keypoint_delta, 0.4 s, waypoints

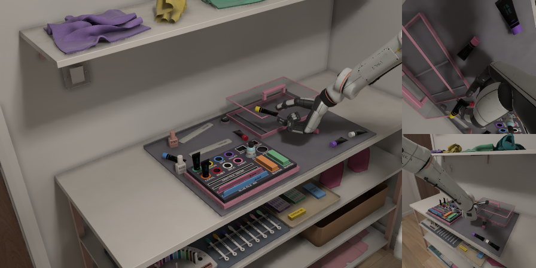R 258 822 1457, -86 17 48, 15 99 -8, 13, tips 22 42 176, 23 93 178, 8 61 105, -14 57 94, -31 56 84. Base. Camera 931, -2 52 85, 100 5 0

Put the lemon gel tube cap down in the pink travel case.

R485500514498508495496493496t500506500i501495500m499501501l500500500 B500500500
